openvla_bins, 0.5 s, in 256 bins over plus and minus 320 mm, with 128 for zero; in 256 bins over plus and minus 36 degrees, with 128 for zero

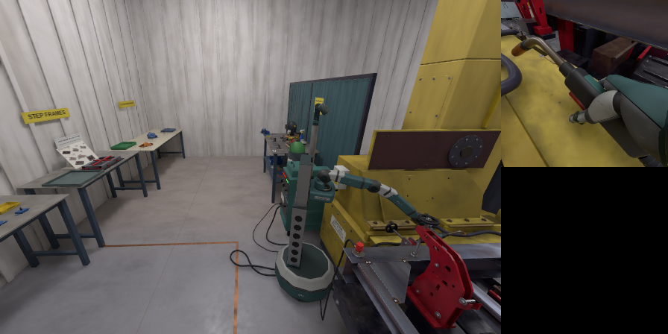R 1334 534 1424, 45 65 62, 41 47 -78, 8, tips 21 30 128, 29 69 124, 6 37 96. Base. Camera 1804, 0 -93 -37

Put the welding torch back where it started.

130 127 129 128 128 128 0 128 128 128 128 128 128 128 128 128 128 128 128
